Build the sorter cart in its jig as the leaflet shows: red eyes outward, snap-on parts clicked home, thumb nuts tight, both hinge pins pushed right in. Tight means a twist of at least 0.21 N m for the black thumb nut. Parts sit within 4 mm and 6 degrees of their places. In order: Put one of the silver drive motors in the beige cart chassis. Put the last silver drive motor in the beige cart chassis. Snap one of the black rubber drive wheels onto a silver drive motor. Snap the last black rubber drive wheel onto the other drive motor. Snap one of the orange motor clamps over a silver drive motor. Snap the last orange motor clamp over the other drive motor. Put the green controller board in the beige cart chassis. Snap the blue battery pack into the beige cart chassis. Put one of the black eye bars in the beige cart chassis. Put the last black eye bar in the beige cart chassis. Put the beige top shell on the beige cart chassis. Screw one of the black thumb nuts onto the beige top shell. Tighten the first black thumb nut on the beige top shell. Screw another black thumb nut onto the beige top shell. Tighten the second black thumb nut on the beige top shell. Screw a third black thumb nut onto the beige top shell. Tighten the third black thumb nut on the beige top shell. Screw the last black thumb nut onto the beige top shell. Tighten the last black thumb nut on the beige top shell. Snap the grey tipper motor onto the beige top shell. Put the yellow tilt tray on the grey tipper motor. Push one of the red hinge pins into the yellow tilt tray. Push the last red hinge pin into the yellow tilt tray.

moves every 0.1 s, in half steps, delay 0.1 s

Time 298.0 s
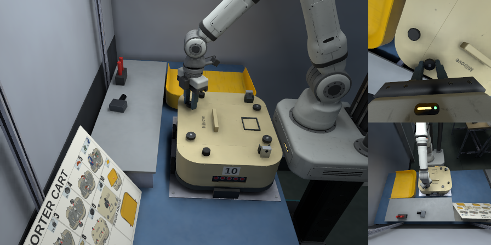C539 R513656467500600500551500414029e579532466

R501500498500626500500
R501500498500628500500
R501498498499628502500
R500498500499628502500
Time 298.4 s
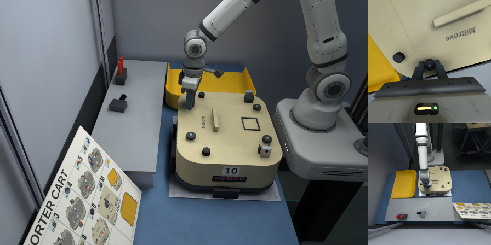C539 R513656467501600500464501407030e579532465

R500498500500626500500
R500500500500626500500
R500500500500628500500
R502500501499628502500
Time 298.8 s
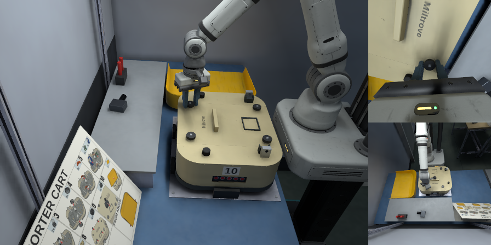C539 R513656466501600500405501469029e579532465

R502500501499626502500
R502500501500628500500
R503500499500628500500
R503500499500626500500
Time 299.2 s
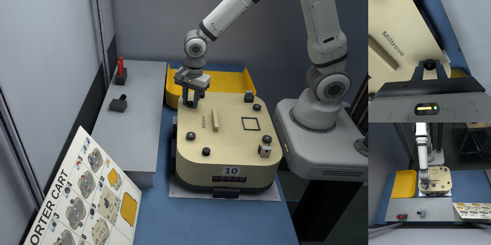C539 R513656467500600500417500556028e579532466

R503500499500618500500
R503500499500576500500
R501500498500532500500
hold
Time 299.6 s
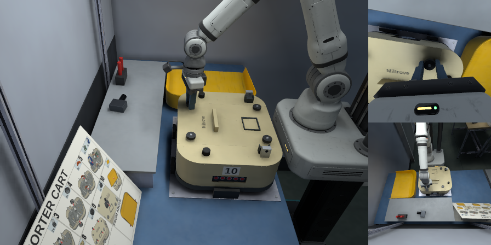C539 R513656467500600500478500598028e579532465

hold
R501500498500498500511
hold
hold
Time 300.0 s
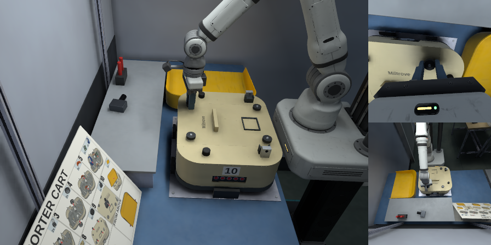C539 R513656467500600500482500598027e579532465

hold
hold
hold
R500480500
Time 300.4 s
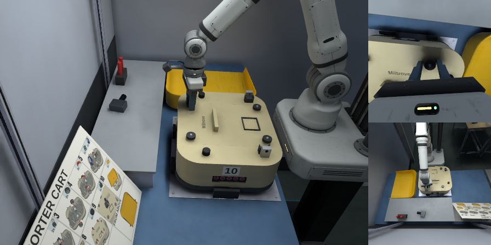C539 R513656466500600500481500598038e579532465

R495462502500498500540
R468460505500494500500
R438472509500486500500
R408488513500468500500
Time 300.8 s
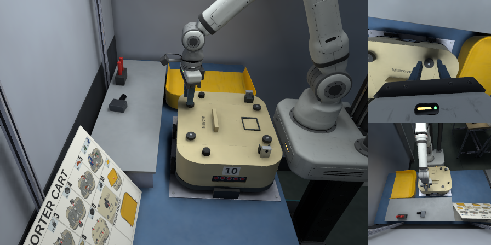C539 R509650467500600500478500598043e581531466

R395496515500452500500
R394500514500438500500
R396504513500432500500
R400508515500430500500
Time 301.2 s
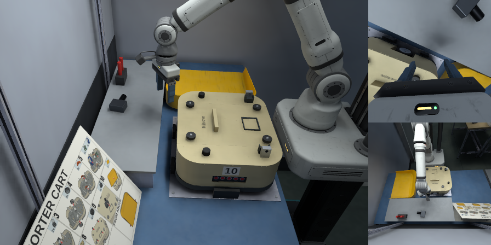C539 R488649470500600500444500583078e568538467

R400510515502430501500
R398510514501430503500
R398512514499432502500
R397518516500444500500
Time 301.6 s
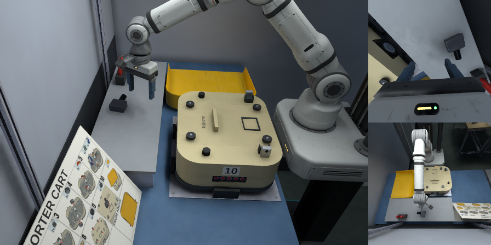C539 R466651473500600500411500545078e552551468

R400524515502456501500
R423530510501474503500
R453530506499488502500
R480518503
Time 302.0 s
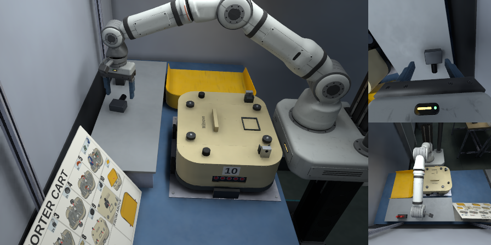C539 R448656476500600500402500520078e538569470

R493506501
hold
hold
R499514502
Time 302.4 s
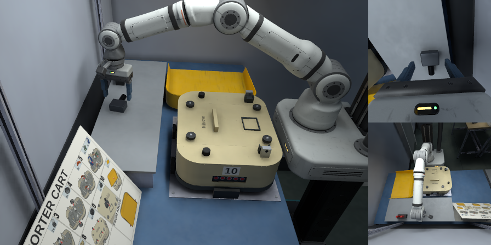C539 R447658476500600500402500519078e536574470

R501532503
R500542504498500499500
R501540503497500501500
R499536502
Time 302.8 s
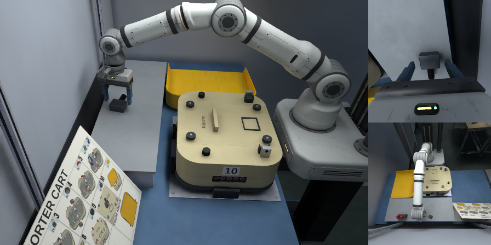C539 R446664476500600499402500519078e535576471

R500532500
R500520500
hold
hold
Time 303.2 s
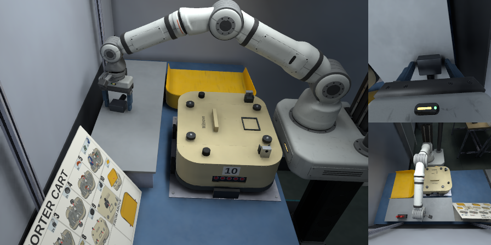C539 R446670477500600499402500519078e534578471

R500500500500500500460
R500502500500500500460
R500502500500500500460
R502498501500500500460
